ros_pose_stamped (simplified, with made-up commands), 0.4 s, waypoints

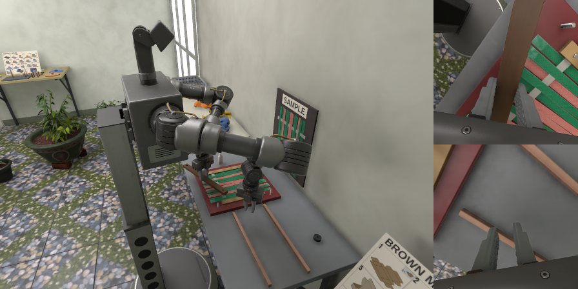R 363 -266 93, 0 0 -100, 69 -72 0, 21. L 257 40 87, 0 1 -100, 94 35 0, 27. Base. Camera -61 -970 908, 32 80 -51, 92 -38 -3
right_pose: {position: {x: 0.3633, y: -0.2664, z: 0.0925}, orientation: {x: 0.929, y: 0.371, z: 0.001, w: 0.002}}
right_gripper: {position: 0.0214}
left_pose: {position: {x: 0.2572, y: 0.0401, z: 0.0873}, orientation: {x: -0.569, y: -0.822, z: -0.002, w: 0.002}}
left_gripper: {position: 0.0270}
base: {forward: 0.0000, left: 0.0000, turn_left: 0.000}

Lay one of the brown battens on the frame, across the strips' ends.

right_pose: {position: {x: 0.4012, y: -0.3118, z: 0.0919}, orientation: {x: 0.948, y: 0.318, z: 0.000, w: 0.001}}
left_pose: {position: {x: 0.2747, y: 0.0153, z: 0.0782}, orientation: {x: -0.721, y: -0.693, z: 0.001, w: -0.001}}
left_gripper: {position: 0.0176}
base: {forward: 0.0000, left: 0.0000, turn_left: -0.001}
